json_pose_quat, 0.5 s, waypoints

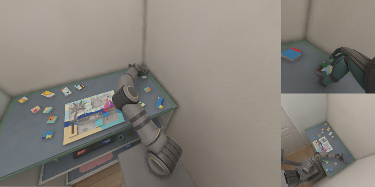R 651 -191 33, 42 -7 -90, 11 -99 13, 30, tips 13 10 91, 13 68 92, 5 36 62. Base. Camera 12 126 583, 61 -28 -74, -41 -91 0
{"arm": {"position": [0.651, -0.191, 0.033], "rotation": [0.053, 0.973, 0.067, 0.212], "gripper": 0.030, "thumb": [0.013, 0.010, 0.091], "index": [0.013, 0.068, 0.092], "middle": [0.005, 0.036, 0.062]}, "base": [0.000, 0.000, 0.000]}

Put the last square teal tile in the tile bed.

{"arm": {"position": [0.647, -0.191, 0.013], "rotation": [0.057, 0.974, 0.068, 0.210], "gripper": 0.029, "middle": [0.005, 0.037, 0.061]}}
